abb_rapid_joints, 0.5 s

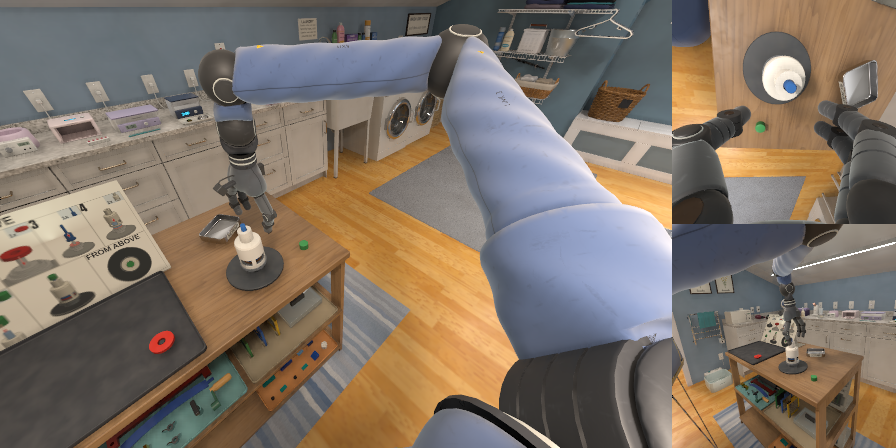R joints 107 30 -97 110 -83 6 144, 745 -71 979, 14 3 -99, 89 43 14, 88, tips 0 -56 176, 15 54 178, -15 54 178. Torso joints 605. Camera 134 -41 1430, 69 -32 -65, -42 -91 0
MoveAbsJ [106.7,30.2,-96.9,109.6,-83.3,6.1,144.1], vmax, fine, tool0;
g_MoveTo 87.8;
Set_thumb [0.0,-56.1,176.5];
Set_index [15.2,54.3,178.2];
Set_middle [-15.2,54.1,177.9];
Set_torso [604.8];

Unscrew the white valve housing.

MoveAbsJ [112.7,23.0,-106.1,103.3,-78.7,18.4,158.0], vmax, fine, tool0;
g_MoveTo 87.9;
Set_thumb [0.0,-56.1,176.3];
Set_index [15.2,55.0,178.1];
Set_middle [-15.2,54.3,177.9];
Set_torso [606.2];
